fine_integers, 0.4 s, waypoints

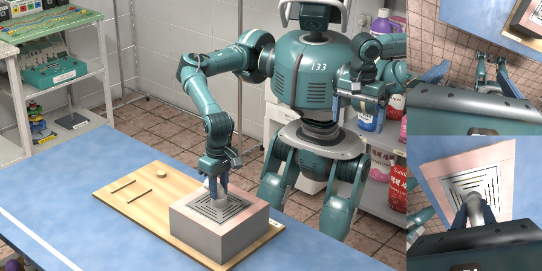R 548 -8 155, 0 0 -100, 99 -13 0, 31. L 314 274 352, 0 0 -100, 0 -100 0, 110. Base. Camera 1670 795 1090, -70 -53 -48, -59 80 -2
54808,-843,15531,23567,20766,-35,3063,31417,27439,35173,31415,0,-6,11000,0,0,0

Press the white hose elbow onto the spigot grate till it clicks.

54740,-862,15554,23529,20770,-80,0,31364,27420,35152,31418,-3,8,11000,39,43,5
